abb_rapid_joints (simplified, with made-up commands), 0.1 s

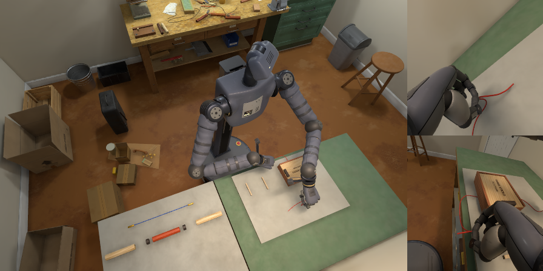R joints 39 37 -67 124 54 -60 26, 339 15 905, -28 20 -94, 58 81 0, 0, tips 17 42 107, 19 51 108, 6 45 63, -10 43 56, -22 42 51. L joints 56 19 -62 82 27 -70 44, 651 47 921, 7 2 -100, -98 19 -6, 0, tips 17 -39 107, 19 -49 108, 6 -45 62, -10 -43 56, -22 -42 51. Torso joints 744. Base. Camera 647 -580 2170, -44 23 -87, 47 88 0
T_ROB_R: MoveAbsJ [39.0,37.1,-67.2,124.1,54.1,-59.6,26.4], v10, fine, tool0;
T_ROB_R: g_MoveTo 0.0;
T_ROB_R: Set_thumb [17.3,41.5,107.4];
T_ROB_R: Set_index [19.5,50.7,107.7];
T_ROB_R: Set_middle [6.4,44.9,62.5];
T_ROB_R: Set_ring [-9.9,43.3,55.6];
T_ROB_R: Set_little [-21.9,41.9,51.0];
T_ROB_L: MoveAbsJ [55.8,18.5,-61.9,82.2,26.9,-69.8,43.9], v10, fine, tool0;
T_ROB_L: g_MoveTo 0.0;
T_ROB_L: Set_thumb [17.3,-38.9,107.0];
T_ROB_L: Set_index [19.4,-49.1,107.9];
T_ROB_L: Set_middle [6.5,-45.3,62.4];
T_ROB_L: Set_ring [-10.4,-43.0,55.8];
T_ROB_L: Set_little [-21.9,-41.6,51.1];
Set_torso [743.8];
Set_base [0.0,0.0,0.0];

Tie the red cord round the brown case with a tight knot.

T_ROB_R: MoveAbsJ [39.1,37.0,-67.2,124.1,54.1,-59.7,26.5], v10, fine, tool0;
T_ROB_R: g_MoveTo 0.2;
T_ROB_R: Set_thumb [21.3,62.7,91.2];
T_ROB_R: Set_index [23.3,33.1,93.5];
T_ROB_R: Set_middle [6.4,44.7,63.2];
T_ROB_R: Set_ring [-10.0,43.6,55.4];
T_ROB_R: Set_little [-21.5,41.9,51.0];
T_ROB_L: MoveAbsJ [56.0,26.0,-61.4,86.5,34.7,-63.9,32.7], v300, fine, tool0;
T_ROB_L: Set_thumb [20.5,-59.6,92.2];
T_ROB_L: Set_index [24.5,-30.1,91.6];
T_ROB_L: Set_middle [6.5,-44.6,63.1];
T_ROB_L: Set_ring [-10.7,-42.9,55.6];
T_ROB_L: Set_little [-21.3,-40.8,51.4];
